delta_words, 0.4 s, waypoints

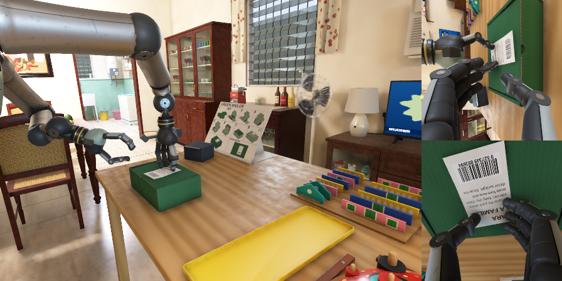R -166 310 864, 0 100 1, -56 0 83, 37, tips 0 -27 145, 23 25 146, 0 28 147, -23 27 147. L -305 245 829, 89 44 12, -41 89 -19, 27, tips 0 23 145, 23 -21 146, 0 -22 146, -23 -21 147. Base. Camera 411, -1 25 97, 100 4 0

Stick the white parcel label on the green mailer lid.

R left 27 down 3 near 19 tipnear 1 close 1t500500500i500500500m500500501r500499499 L left 31 up 28 away 86 tipaway 2 cw 13 tipleft 3 close 1t500499501i500500500m500500500r500500500 B500500500
